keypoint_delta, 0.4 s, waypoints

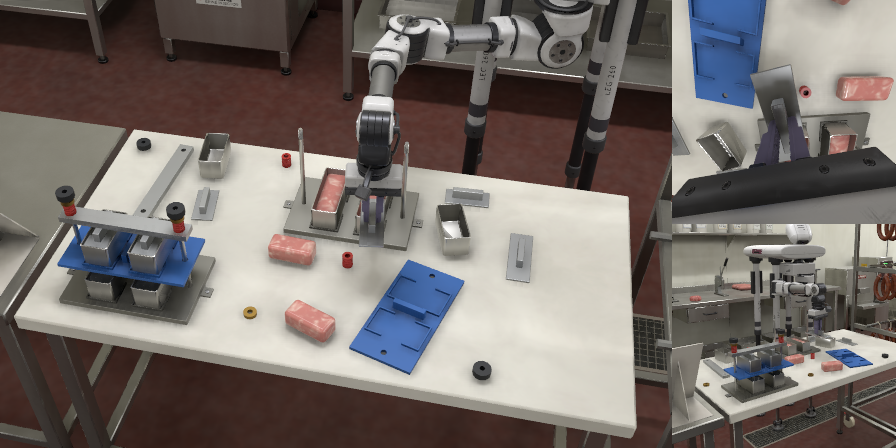R 64 1199 1275, -1 100 0, -100 -1 6, 13. Base. Camera 2140, -1 69 72, 100 1 0

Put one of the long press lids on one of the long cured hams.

R467487583488500500515501501 B500500500
